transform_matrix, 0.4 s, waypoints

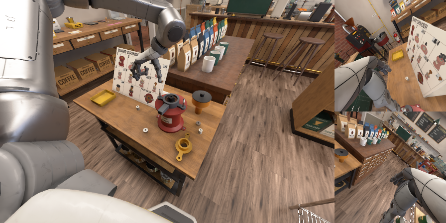R 406 -389 444, 0 0 -100, 100 0 0, 104, tips 9 -10 133, 25 112 135, 7 113 135, -11 113 131. L 550 324 254, 1 0 -100, 22 -98 0, 92, tips 10 3 134, 26 -105 136, 7 -105 135, -11 -43 71. Base. Head 25 45. Camera 127 33 546, 64 30 -71, 42 -91 0
right matrix: -0.001 1.000 -0.003 0.406 1.000 0.001 0.000 -0.389 0.000 -0.003 -1.000 0.444; gripper: 0.104; thumb: 0.009 -0.010 0.133; index: 0.025 0.112 0.135; middle: 0.007 0.113 0.135; ring: -0.011 0.113 0.131
left matrix: 0.976 0.218 0.005 0.550 0.218 -0.976 -0.003 0.324 0.005 0.004 -1.000 0.254; gripper: 0.092; thumb: 0.010 0.003 0.134; index: 0.026 -0.105 0.136; middle: 0.007 -0.105 0.135; ring: -0.011 -0.043 0.071
base: 0.000 0.000 0.000
head: 0.433 0.791

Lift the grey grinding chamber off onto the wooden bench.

right matrix: -0.001 1.000 -0.003 0.406 1.000 0.001 0.003 -0.390 0.003 -0.003 -1.000 0.444
left matrix: 0.879 0.476 0.001 0.544 0.476 -0.879 0.002 0.218 0.002 -0.002 -1.000 0.239; index: 0.026 -0.104 0.136; ring: -0.011 -0.043 0.070
